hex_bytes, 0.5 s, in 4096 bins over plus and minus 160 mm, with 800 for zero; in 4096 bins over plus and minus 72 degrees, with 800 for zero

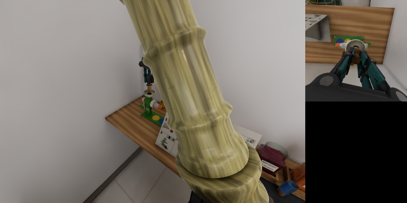R -23 321 725, -1 100 0, -59 -1 81, 21. Base. Head -39 34. Camera 636, 0 56 83, 100 0 0

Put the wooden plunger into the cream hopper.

7F57EE890800800800FEF800800800800800
